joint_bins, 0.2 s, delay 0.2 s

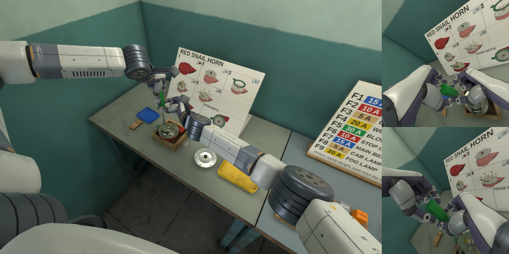R joints 59 -16 -85 50 -5 -13 145, 580 363 165, -6 95 -31, 100 6 0, 11, tips 15 28 124, 16 64 125, 7 44 63, -10 42 56, -22 42 51. L joints 111 66 -122 106 60 -56 67, 580 366 206, -1 1 -100, -97 -24 0, 24, tips 15 -20 124, 15 -74 125, 7 -43 74, -10 -40 66, -22 -39 60. Torso joints 777. Base. Head 24 48. Camera 121 33 646, 61 27 -74, 41 -91 0

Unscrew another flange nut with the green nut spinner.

128 128 128 128 128 128 128 0 128 128 128 128 128 128 128 128 128 128 128 128 128 128 128 129 129 126 112 188 142 30 62 128 128 128 128 128 128 128 128 128 128 128 128 128 128 128 128 128 128 128 128 128
